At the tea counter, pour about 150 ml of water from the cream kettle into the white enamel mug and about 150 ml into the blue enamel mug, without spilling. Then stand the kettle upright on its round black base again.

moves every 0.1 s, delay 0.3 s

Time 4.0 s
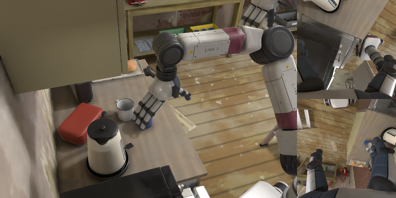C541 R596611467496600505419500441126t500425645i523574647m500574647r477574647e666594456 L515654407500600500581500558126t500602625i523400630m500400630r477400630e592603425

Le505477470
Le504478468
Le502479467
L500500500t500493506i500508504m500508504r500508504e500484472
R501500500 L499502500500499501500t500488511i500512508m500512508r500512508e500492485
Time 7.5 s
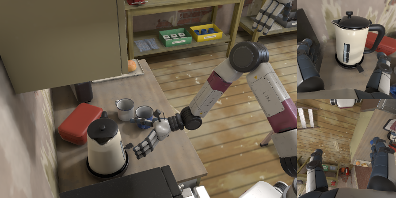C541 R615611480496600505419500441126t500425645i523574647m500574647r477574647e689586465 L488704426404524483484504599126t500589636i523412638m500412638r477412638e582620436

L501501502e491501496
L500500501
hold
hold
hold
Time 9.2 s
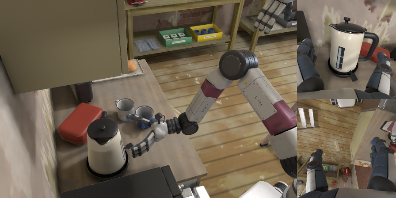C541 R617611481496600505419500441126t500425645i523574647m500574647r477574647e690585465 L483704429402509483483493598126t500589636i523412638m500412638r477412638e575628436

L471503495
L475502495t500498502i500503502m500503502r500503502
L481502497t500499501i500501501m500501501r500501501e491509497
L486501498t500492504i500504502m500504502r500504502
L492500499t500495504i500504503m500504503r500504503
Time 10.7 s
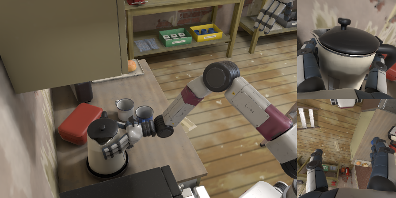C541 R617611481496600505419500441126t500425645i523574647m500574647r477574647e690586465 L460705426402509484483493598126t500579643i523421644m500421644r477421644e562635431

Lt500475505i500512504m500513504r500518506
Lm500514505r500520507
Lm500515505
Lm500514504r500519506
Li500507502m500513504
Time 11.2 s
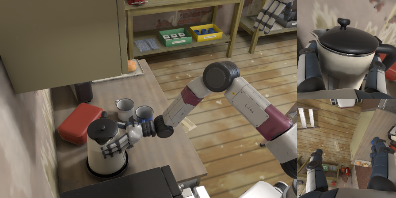C541 R617611482496600505419500441126t500425645i523574647m500574647r477574647e690586465 L460705426402508484483493598121t500568647i523432648m500429647r477425645e562635431

hold
hold
L500497500
L500495499
L500488499
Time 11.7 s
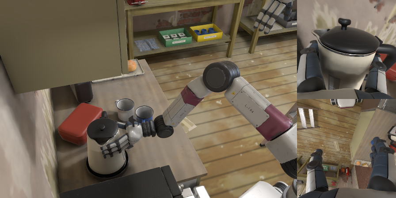C541 R617611482496600505419500441126t500425645i523574647m500574647r477574647e690586465 L460705426402508484483493598122t500570647i523434649m500430648r477427647e563635431

L500480500
L501473501
L502473501i500509502m500512503r500514504
L501479499t500476504i500511503m500512503r500514504
L500485500
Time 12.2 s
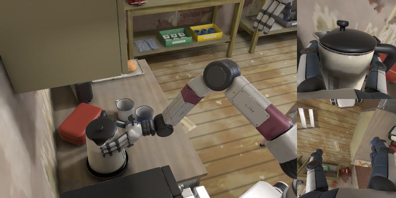C541 R616611481496600505419500441126t500425645i523574647m500574647r477574647e690586465 L460702426402509484483493598119t500568647i523433649m500431648r477429647e563632430

L501492500
L501494501
hold
hold
hold
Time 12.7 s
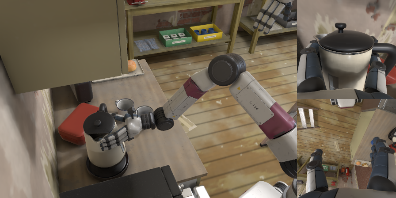C541 R616611481496600505419500441126t500425645i523574647m500574647r477574647e690586465 L460694426402508484483493598118t500567648i523433649m500431648r477430648e566626428

L502497500502500500500
hold
L501495500t500478503i500513503m500513503
L502494501
L504489505501501501500
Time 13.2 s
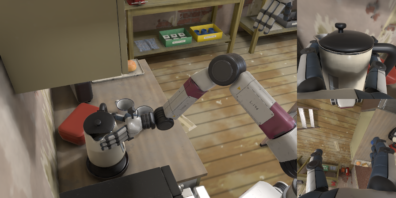C541 R616611481496600505419500441126t500425645i523574647m500574647r477574647e690586465 L460694426402509484483493598118t500567648i523433649m500431648r477430648e566626428

L508484511
L514480521502502502500
L520479530503503503500e523491511
L525481537506505503500r500513503e524491511
L527482541509505503500
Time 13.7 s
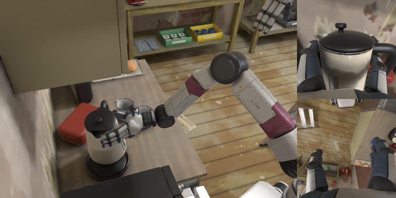C541 R616611481496600505419500441126t500425645i523574647m500574647r477574647e690586465 L461691428402509485484493598118t500567647i523433649m500432648r477430648e568624428

L528483542511505502500
L527484542512505501500
L527485541513505501500
L527487541514506500500
L526489540515506499500e510492499
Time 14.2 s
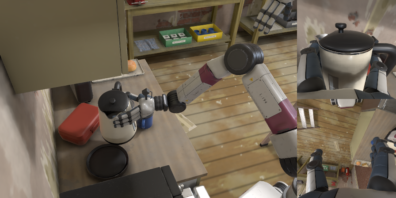C541 R616611481496600505419500441126t500425645i523574647m500574647r477574647e690585465 L473683448400506493492482598118t500567647i523433649m500432648r477430648e579619433

L525490540516506498500e503492495
L524492539516505498500e502495497
L524496539516505498500
L525501540516506497500
L524507538516506497500i500514504m500514504
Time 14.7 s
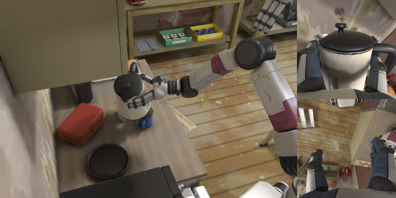C541 R616611482496600505419500441126t500425645i523574647m500574647r477574647e690585465 L487678469400507504500460592118t500567647i523433649m500431648r477430647e586614433

L523514537516505497500e492513506
L522520536516505496500e488517507
L519525533515505496500
L518527529514505496500i500516503
L516529524512504497500
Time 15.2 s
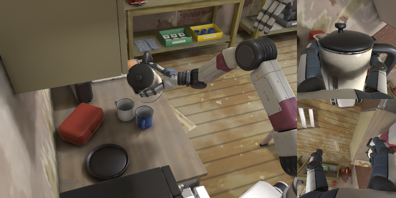C541 R617611482496600505419500441126t500425645i523574647m500574647r477574647e690586465 L499681490402510515505438579118t500566647i523432649m500430648r477429647e587618436

L512527518510503498500
L507522511507502498500
L504515505505501499500
L503508502
L502502500504500499500t500480503m500516504
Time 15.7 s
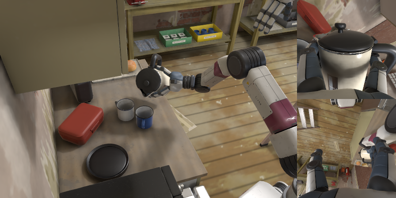C541 R616611482496600505419500441126t500425645i523574647m500574647r477574647e690585465 L507697505403512523506425565118t500566647i523432649m500430648r477429647e584630442

hold
L500497499
hold
L501497500504500499500
hold
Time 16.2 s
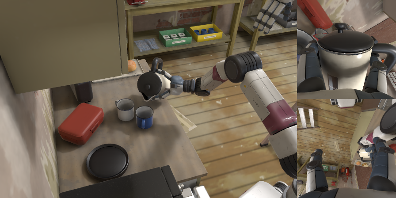C541 R616611482496600505419500441126t500425645i523574647m500574647r477574647e690585465 L508702506404512524506423564118t500566647i523432648m500430648r477429647e584635444

L501496499505500499500t500481503i500517504
hold
hold
hold
hold
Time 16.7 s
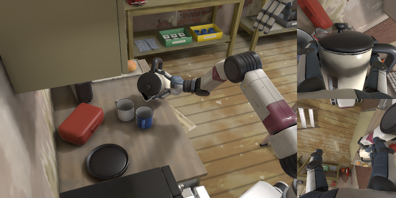C541 R616611482496600505419500441126t500425645i523574647m500574647r477574647e690585465 L508702506404513524506422563118t500566647i523432648m500430648r477429647e583635444

hold
L502496499
hold
hold
hold
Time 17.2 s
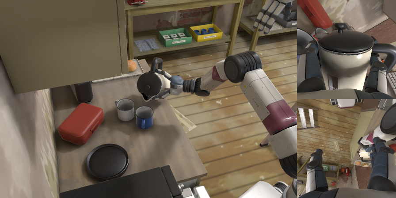C541 R616611482496600505419500441126t500425645i523574647m500574647r477574647e690585465 L508702506404512524506422562118t500566647i523432649m500430648r477429647e583634444

L500498499505500499500
L500500499507500498500i500518504
L500503498509500497500
L500505497511500497500
L499505496512500496500
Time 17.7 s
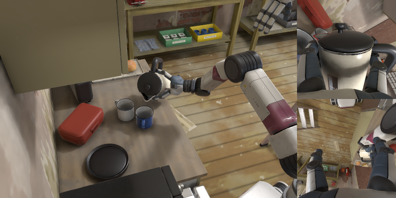C541 R616611482496600505419500441126t500425645i523574647m500574647r477574647e690585465 L508702506404512524506422562118t500566647i523432649m500430648r477429647e583634444

L499504496513500496500
L499502496513500496500
L499500496513500496500
L499498496511500496500
L499497496509500497500
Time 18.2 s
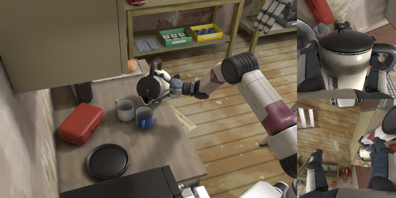C541 R616611482496600505419500441126t500425645i523574647m500574647r477574647e690585465 L507706505404514526501414550118t500566647i523432649m500430648r477429647e581635443

L500496497508500498500t500482503i500519504m500517504
L501496498507500498500e503496500
L501496499e502497500
L501496499505500499500t500475503i500513503m500514503r500516504e500499500
L500496498506500499500e498499499
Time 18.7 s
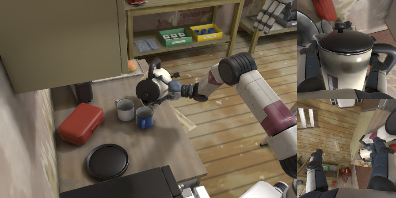C541 R616611482496600505419500441126t500425645i523574647m500574647r477574647e690585465 L506707503405515528497408539118t500566647i523432648m500430648r477429647e578635441

L500496498506500498500e498497498
L500496498506500498500e495498497
L501496498506500499500e496498497
L501497498506500499500e497500499
hold
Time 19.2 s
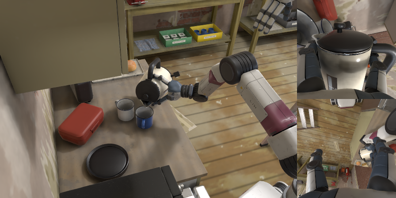C541 R616611482496600505419500441126t500425645i523574647m500574647r477574647e690586465 L506706503405515529496407536117t500563648i523430648m500428647r477427646e579634441

L501496499505500498500
hold
L501496499504500499500
hold
hold
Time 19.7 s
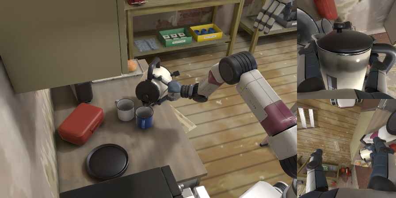C541 R616611482496600505419500441126t500425645i523574647m500574647r477574647e690586465 L506706502406515529495406533117t500563648i523430648m500428647r477426646e578633441

hold
L501496499505500499500
L500496499
L500496499506500499500
L500496498506500499500
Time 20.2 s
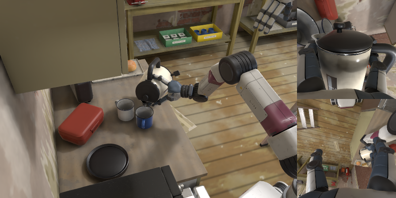C541 R616611482496600505419500441126t500425645i523574647m500574647r477574647e690586465 L506706502406515529495406532117t500563648i523430648m500428647r477426646e578633440

L501496498506500498500
L501496498506500498500
hold
L500497498505500499500
hold
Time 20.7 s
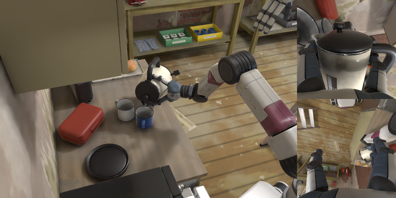C541 R616611482496600505419500441126t500425645i523574647m500574647r477574647e690586465 L506706502406515530494405529117t500563648i523430648m500428647r477426646e577632440

hold
L501496499
L501496499505500499500
hold
hold
